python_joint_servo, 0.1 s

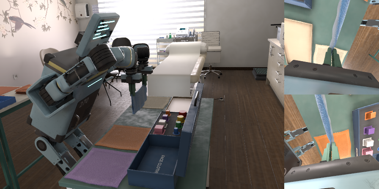R joints 152 2 -101 101 -59 76 4, 369 66 209, 0 -1 -100, 100 -3 0, 4. L joints 142 65 -93 129 -71 98 -26, 378 278 208, -1 0 -100, -100 3 1, 4. Torso joints 373. Base. Camera 842 -1198 654, -30 90 -32, 95 29 -7
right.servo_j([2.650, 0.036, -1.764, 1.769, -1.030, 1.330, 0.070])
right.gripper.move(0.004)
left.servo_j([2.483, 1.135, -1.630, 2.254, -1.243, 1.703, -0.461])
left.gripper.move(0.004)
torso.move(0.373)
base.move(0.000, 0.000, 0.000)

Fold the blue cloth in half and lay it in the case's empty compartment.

right.servo_j([2.650, 0.036, -1.764, 1.770, -1.031, 1.329, 0.070])
right.gripper.move(0.002)
left.servo_j([2.483, 1.135, -1.630, 2.255, -1.244, 1.703, -0.461])
left.gripper.move(0.002)
